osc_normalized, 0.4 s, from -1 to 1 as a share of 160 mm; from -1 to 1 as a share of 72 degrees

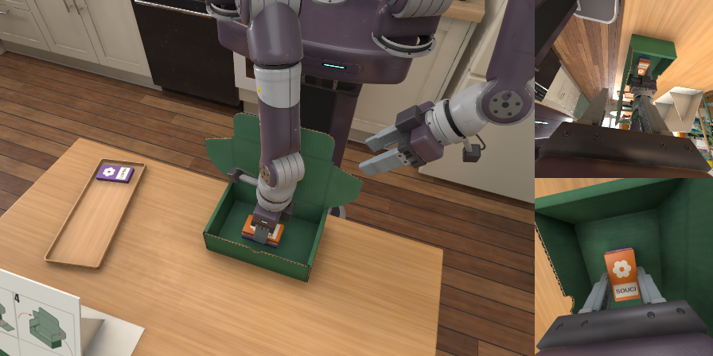R 415 19 41, -1 -14 -99, -100 -2 1, 45. L 330 192 260, 2 -65 -76, 100 1 1, 54. Base. Camera 813 163 741, -59 -21 -78, -35 94 1

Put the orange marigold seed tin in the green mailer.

[0.002, 0.000, 0.001, 0.002, 0.000, -0.008, -0.24, 0.000, 0.000, 0.000, 0.000, 0.000, 0.000, -0.14, 0.000, 0.000, 0.000]
